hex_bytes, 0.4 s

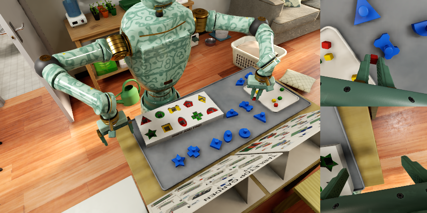R -241 668 460, 0 100 0, -88 0 -47, 110. L 425 716 697, 0 100 1, -97 0 24, 15. Base. Camera 789, -7 73 68, 100 9 0

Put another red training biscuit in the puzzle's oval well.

800800800800800800000A5BBF97FF80A806AC8DED800800800
